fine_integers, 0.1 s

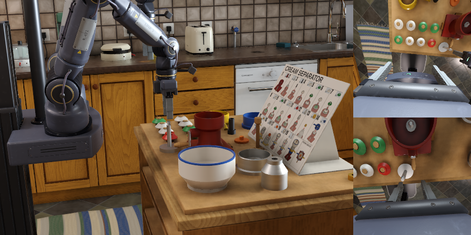R 393 -206 936, 0 0 -100, 0 -100 0, 48. L 374 50 1107, 0 0 -100, 0 -100 0, 110. Base. Camera 106 -1705 1328, 20 95 -26, 98 -22 -4
39332,-20568,93574,31376,-25,-30,4808,37385,5041,110696,-31407,-3,31,11000,0,0,0

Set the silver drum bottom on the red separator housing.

39668,-19043,92510,31376,-24,-35,3608,37373,5043,110701,-31411,-2,15,11000,1,-1,0
